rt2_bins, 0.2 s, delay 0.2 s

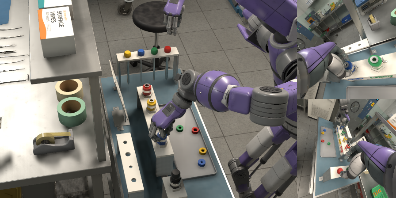R 375 -288 274, 1 -1 -100, 56 83 0, 40, tips 15 19 124, 24 74 125, 6 74 126, -9 41 66. L 520 150 155, 0 1 -100, -94 -35 0, 26, tips 15 -26 124, 24 -67 126, 6 -67 125, -10 -42 57. Base. Camera 773 1155 1268, -15 -72 -68, -98 19 1

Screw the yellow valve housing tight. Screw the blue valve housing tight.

0 128 128 128 128 128 128 149 128 128 128 128 128 128 128 128 128 128 128 128 127 127 128 128 128 63 225 128 128 128 128 128 128 128 128 128 128 128 128 128 128 128
